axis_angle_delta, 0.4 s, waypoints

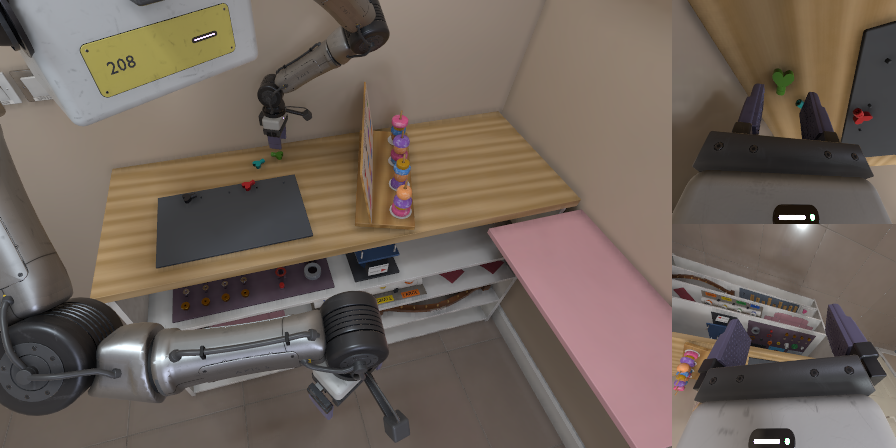R 506 -43 1082, 0 0 -100, 0 -100 0, 94. L -225 368 912, 0 0 -100, 59 -81 0, 46. Base. Camera 630 -195 1679, -46 45 -76, 69 73 1

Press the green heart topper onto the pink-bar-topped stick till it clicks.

right position: 0.0 0.0 0.0
left position: 0.1 0.2 -1.5; rotation: 0.02 0.07 1.00 1.1
base: 0.0 0.0 0.0
